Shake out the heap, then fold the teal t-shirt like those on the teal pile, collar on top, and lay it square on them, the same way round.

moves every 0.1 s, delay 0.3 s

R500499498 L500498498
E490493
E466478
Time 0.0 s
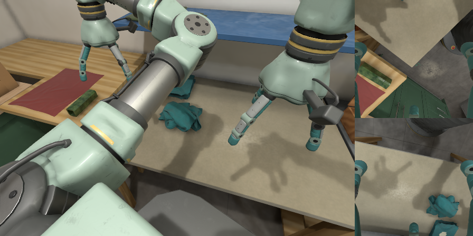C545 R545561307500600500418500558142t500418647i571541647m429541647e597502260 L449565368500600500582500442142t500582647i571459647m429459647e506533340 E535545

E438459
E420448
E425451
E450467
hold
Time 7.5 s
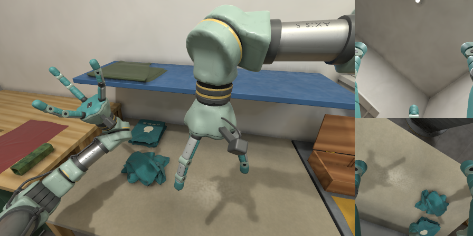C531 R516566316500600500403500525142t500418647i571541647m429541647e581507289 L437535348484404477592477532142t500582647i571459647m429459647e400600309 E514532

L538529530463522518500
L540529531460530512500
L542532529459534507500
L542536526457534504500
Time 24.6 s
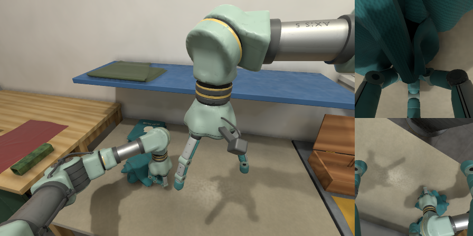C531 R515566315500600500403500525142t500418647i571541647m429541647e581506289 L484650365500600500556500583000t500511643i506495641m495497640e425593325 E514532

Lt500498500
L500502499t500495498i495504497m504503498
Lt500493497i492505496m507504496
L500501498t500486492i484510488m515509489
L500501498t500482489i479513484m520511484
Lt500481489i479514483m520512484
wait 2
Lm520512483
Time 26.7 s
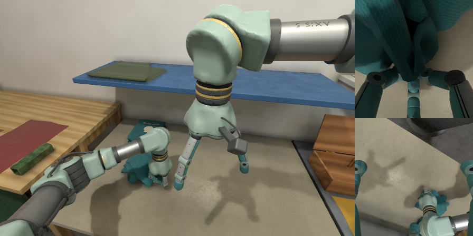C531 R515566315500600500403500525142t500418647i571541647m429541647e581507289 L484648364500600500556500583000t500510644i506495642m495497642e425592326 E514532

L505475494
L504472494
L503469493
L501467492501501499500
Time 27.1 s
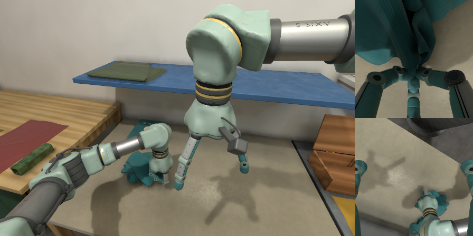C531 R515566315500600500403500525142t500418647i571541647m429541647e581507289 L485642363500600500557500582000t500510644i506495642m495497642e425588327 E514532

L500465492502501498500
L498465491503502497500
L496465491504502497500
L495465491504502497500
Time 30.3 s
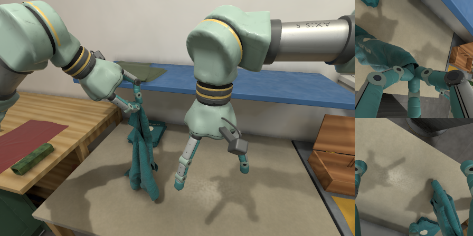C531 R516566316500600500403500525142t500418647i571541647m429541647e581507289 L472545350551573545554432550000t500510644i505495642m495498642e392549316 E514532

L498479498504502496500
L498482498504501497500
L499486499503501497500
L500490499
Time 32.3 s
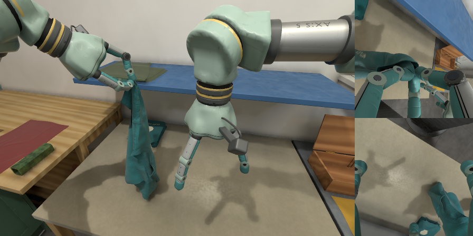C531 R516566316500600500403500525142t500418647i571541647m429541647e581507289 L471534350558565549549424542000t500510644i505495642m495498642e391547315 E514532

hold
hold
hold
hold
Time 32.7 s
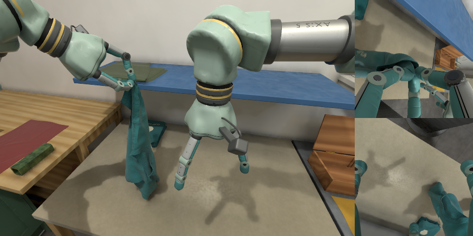C531 R516566316500600500403500525142t500418647i571541647m429541647e581507289 L471534350558565549549424542000t500510644i505495642m495498642e391547315 E514532

hold
L501496498501500499500
L502494498
L503490497502500498500
L505485497502500498500
L507481496503500497500
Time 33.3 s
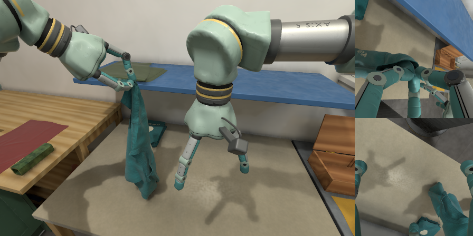C531 R516566316500600500403500525142t500418647i571541647m429541647e581507289 L471533350558564550549423542000t500510644i505495642m495498642e391547315 E514532

L508479496503500496500
L508478496504500496500
L507477496504500496500
L507477496504500496500
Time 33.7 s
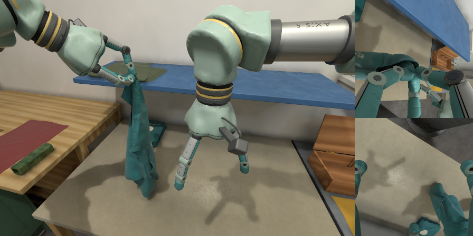C531 R516566316500600500403500525142t500418647i571541647m429541647e581507289 L472529350560561551547421540000t500510644i505495642m495498641e392545316 E514532

L507477496504500495500
L508478496504500495500
L507477496504500496500
L507477496504500496500
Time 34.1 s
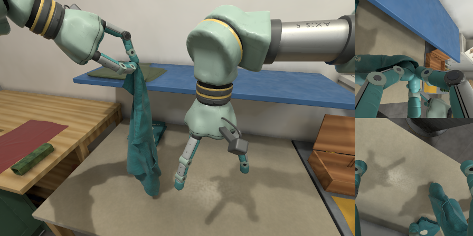C531 R516566316500600500403500525142t500418647i571541647m429541647e581507289 L475520349564555554542417536000t500510644i505495642m495498641e394542317 E514532

L507477496504500496500
L508478496504500496500
L508478496503500496500
L507480496503500496500
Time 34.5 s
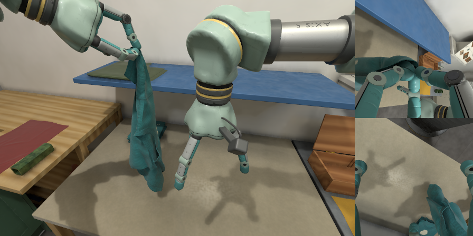C531 R516566316500600500403500525142t500418647i571541647m429541647e581507289 L477512348566549557537413532000t500510644i505495642m495498641e397539318 E514532

L506481496503500496500
L505486497
L503490497502500498500
L502494498
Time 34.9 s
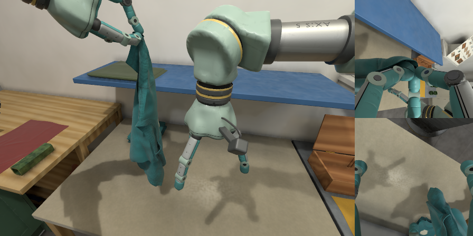C531 R516566316500600500403500525142t500418647i571541647m429541647e581507289 L479506348568544558534410529000t500510644i505495642m495498641e399536319 E514532

hold
hold
hold
hold
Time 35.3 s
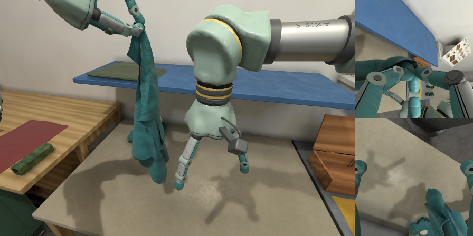C531 R516566316500600500403500525142t500418647i571541647m429541647e581507289 L480503348569542559531409527000t500510644i505495642m495498641e400535319 E514532

hold
hold
hold
hold
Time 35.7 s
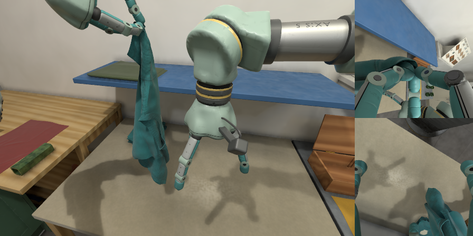C531 R516566316500600500403500525142t500418647i571541647m429541647e581507289 L480503348569541559531409527000t500510644i505495642m495498641e400535319 E514532

hold
hold
hold
hold
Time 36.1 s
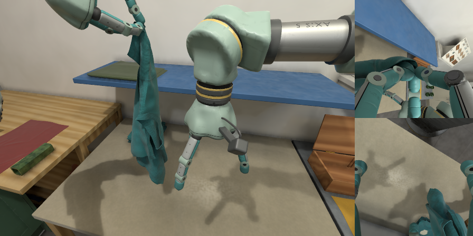C531 R516566316500600500403500525142t500418647i571541647m429541647e581507289 L480503348569541559532409527000t500510644i505495642m495498641e400535319 E514532

hold
hold
hold
hold
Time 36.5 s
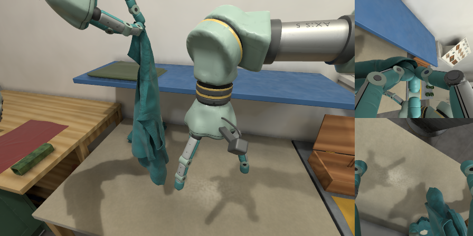C531 R516566316500600500403500525142t500418647i571541647m429541647e581507289 L480503348569541559532409527000t500510644i505495642m495498641e400535319 E514532

hold
hold
hold
hold
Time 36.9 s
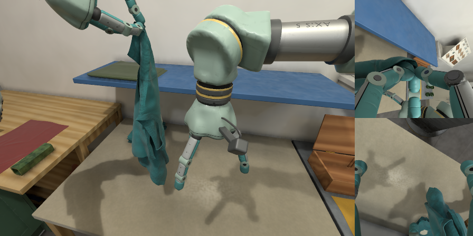C531 R516566316500600500403500525142t500418647i571541647m429541647e581507289 L480503348569541559532409527000t500510644i505495642m495498641e400535319 E514532

hold
hold
hold
hold
hold
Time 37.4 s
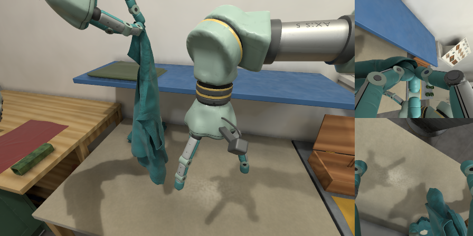C531 R516566316500600500403500525142t500418647i571541647m429541647e581507289 L480503348569541559532409527000t500510644i505495642m495498641e400535319 E514532

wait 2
L501499499
L501499501
L501499505
L501498509
L500499512
L500499514
L500499514
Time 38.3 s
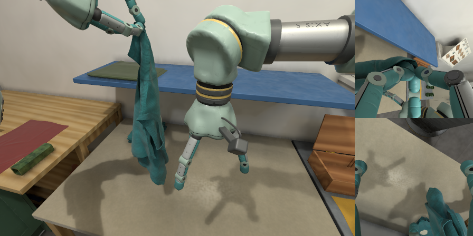C531 R516566316500600500403500525142t500418647i571541647m429541647e581507289 L480503349569541559532409527000t500510644i505495642m495498641e401536320 E514532

L500498514e510508508
L500498514
L500499515
L500499515
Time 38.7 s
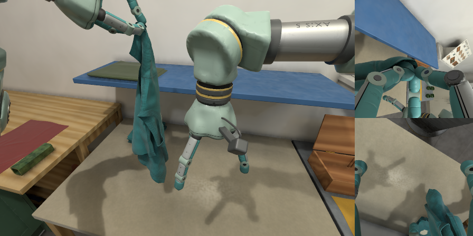C531 R516566316500600500403500525142t500418647i571541647m429541647e581507289 L480503354569542559532409527000t500510644i505495642m495498641e403538321 E514532

L500498515
L500498514
L500498514
L500499514
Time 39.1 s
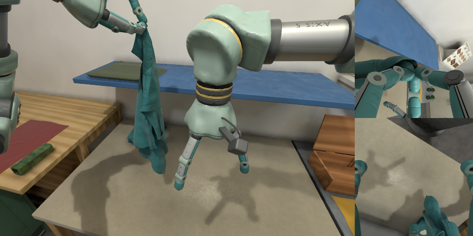C531 R516566316500600500403500525142t500418647i571541647m429541647e581507289 L479503361569542559532409527000t500510644i505495642m495498641e405539323 E514532

L500498514
L500498513
L500498511
L501499508
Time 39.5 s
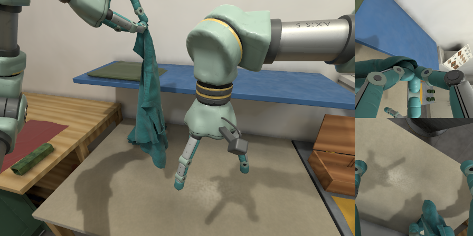C531 R516566316500600500403500525142t500418647i571541647m429541647e581507289 L479503367569542559532409527000t500510644i505495642m495498641e408540325 E514532

L501498505
hold
hold
hold
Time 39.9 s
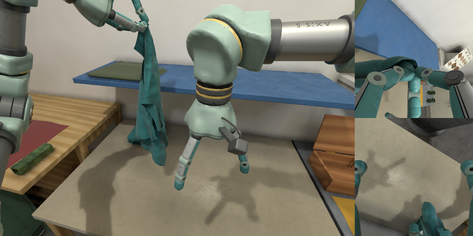C531 R516566316500600500403500525142t500418647i571541647m429541647e581507289 L479503371569542559532409527000t500510644i505495642m495498641e409541326 E514532

hold
hold
hold
hold
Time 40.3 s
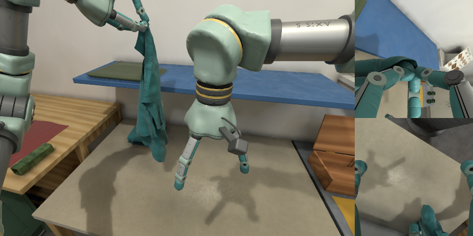C531 R516566316500600500403500525142t500418647i571541647m429541647e581507289 L479503371569541559532409527000t500510644i505495642m495498641e409541326 E514532

hold
hold
hold
hold
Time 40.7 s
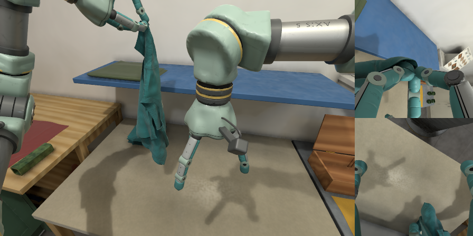C531 R516566316500600500403500525142t500418647i571541647m429541647e581507289 L479503371569541559532409527000t500510644i505495642m495498641e409541326 E514532

hold
hold
hold
hold
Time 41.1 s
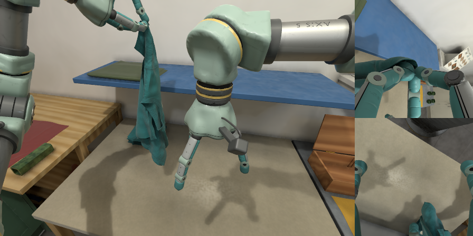C531 R516566316500600500403500525142t500418647i571541647m429541647e581507289 L479503371569541559532409527000t500510644i505495642m495498641e409541326 E514532

hold
hold
hold
hold
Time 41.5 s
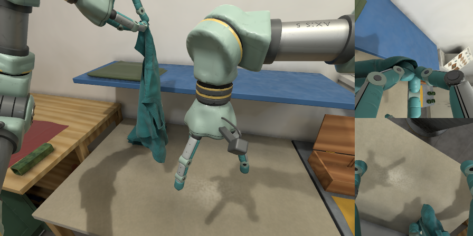C531 R516566316500600500403500525142t500418647i571541647m429541647e581507289 L479503371569541559532409527000t500510644i505495642m495498641e409541326 E514532

hold
hold
hold
hold
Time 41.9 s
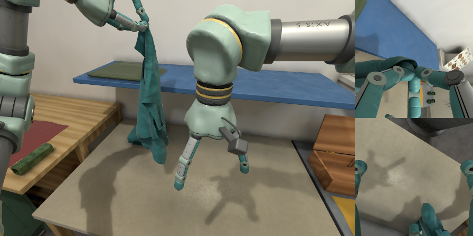C531 R516566316500600500403500525142t500418647i571541647m429541647e581507289 L479503371569541559532409527000t500510644i505495642m495498641e409541326 E514532

hold
hold
hold
hold
hold
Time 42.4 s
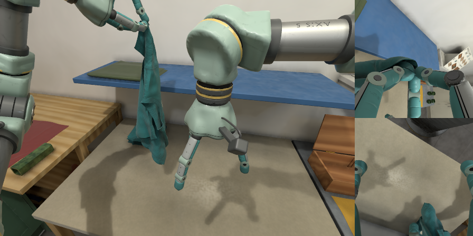C531 R516566316500600500403500525142t500418647i571541647m429541647e581507289 L479503371569541559532409527000t500510644i505495642m495498641e409541326 E514532

hold
R500500498500499501500
R500502499500496502500
R498505499499493505500e505507503
R497508499499489507500e508510503 L501499498
R495511499499486510500e512513504
R493513499500483513500e515518505
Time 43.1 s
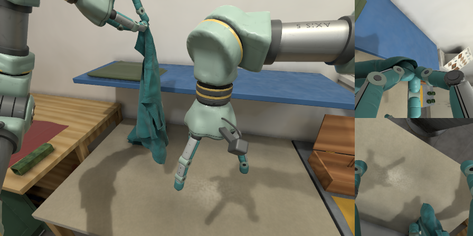C531 R515567316498600499402498521142t500418647i571541647m429541647e582508290 L479503371569541559531409527000t500510644i505495642m495498641e409541326 E514532

R491514499500480516500e518520505
R490516498501477518500e520523504
R488516497502476521500e522527504
R486516496504475524500e524530503 Li479514483
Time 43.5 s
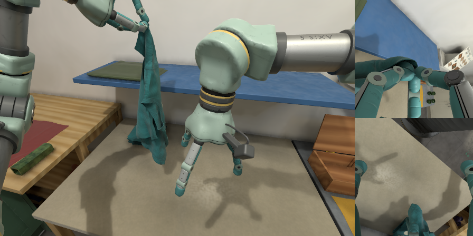C531 R513571316486599497401486505142t500418647i571541647m429541647e587513291 L479503371569541559531409527000t500510644i505495642m495498641e409541326 E514532

R484514495506475527500e526533502
R484512495509476529500e528536500
R484509496512478531500e528537498
R486506497515481532500e530539495
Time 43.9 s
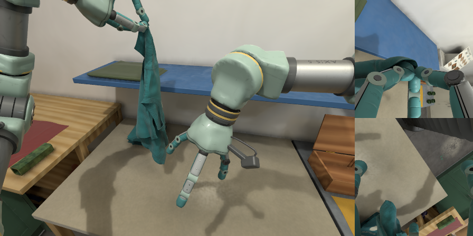C531 R506578315459591492414458471142t500418647i571541647m429541647e595522291 L479503371569541559531409527000t500510644i505495642m495498641e409541326 E514532

R488502499518485533500e530539492
R491499501520489533500e530542490
R495497504522493532500e528542488
R499495507524498531500e528543485
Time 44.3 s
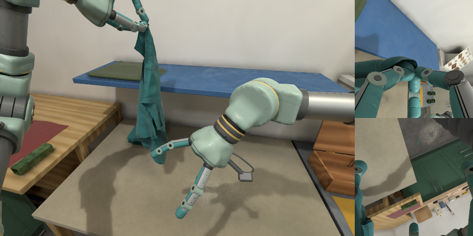C531 R500580314433574491441439447142t500418647i571541647m429541647e605535290 L479503371569541559532409527000t500510644i505495642m495498641e409541326 E514532

R505495510526503528500e527541482
R511495512527508525500e527542479
R517496515526512521500e524541478
R521498517525515517500e522539477
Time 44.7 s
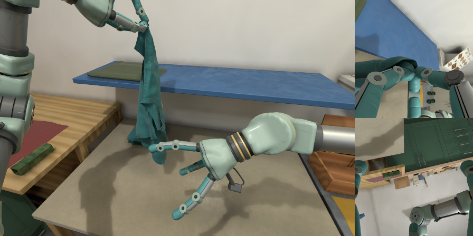C531 R498578317410544501470440426142t500418647i571541647m429541647e615549285 L479503371569541559531409527000t500510644i505495642m495498641e409541326 E514532

R526502518524518513500
R530505517523520509500e518533475
R533508515521522505500e516529475
R534510514518522501500e514526476
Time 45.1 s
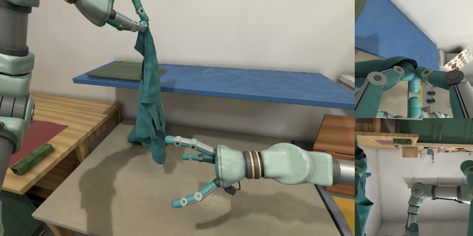C531 R503577323404516524471458414142t500418647i571541647m429541647e623561277 L479503371569542559532409527000t500510644i505495642m495498641e409541326 E514532

R534512512515522498500e513522477
R534513510513520496500e511519478
R532514507511519494500e509517480
R529513504509516494500
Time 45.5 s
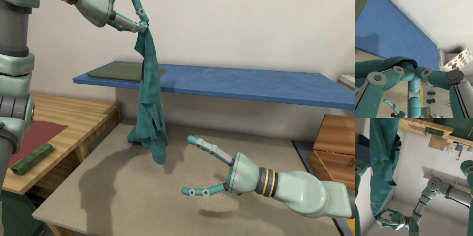C531 R515580330414502551450478416142t500418647i571541647m429541647e629570268 L479503371569541559532409527000t500510644i505495642m495498641e409541326 E514532

R525511503507514494500
R521509501506511494500
R516507501504509495500
R510505499502506497500e502506494
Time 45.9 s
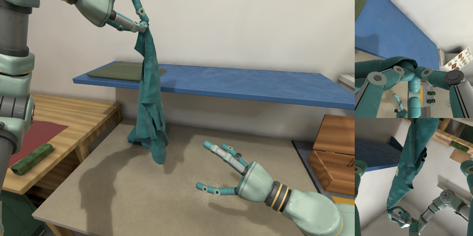C531 R528586333429499570430494429142t500418647i571541647m429541647e632575261 L479503371569542559532409527000t500510644i505495642m495498641e409541326 E514532

R505503499
R502500499500501499500
hold
R500498499
